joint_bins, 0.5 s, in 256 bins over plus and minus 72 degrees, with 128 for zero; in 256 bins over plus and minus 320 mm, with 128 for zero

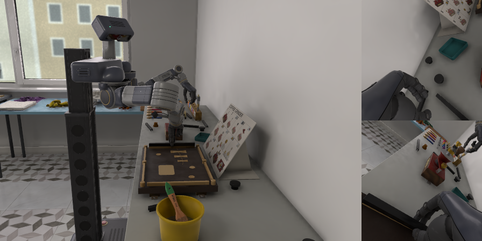R joints 44 96 -111 117 100 -33 -22, 338 -40 73, -1 1 -100, 8 100 1, 10, tips 15 31 124, 25 55 126, 7 57 125, -10 43 56, -22 42 51. L joints 71 76 -52 58 89 -94 -57, 493 502 180, 0 0 -100, -77 64 0, 21, tips 15 -29 124, 24 -65 126, 7 -65 126, -10 -40 66, -21 -39 60. Torso joints 528. Base. Camera 239 -1369 555, 10 96 -26, 99 -10 2

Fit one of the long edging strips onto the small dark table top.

128 127 127 128 127 128 128 0 128 128 128 128 128 128 128 128 128 128 128 128 128 128 128 128 128 128 128 128 128 128 56 128 128 128 128 128 128 128 128 128 128 128 128 128 128 128 128 128 128 128
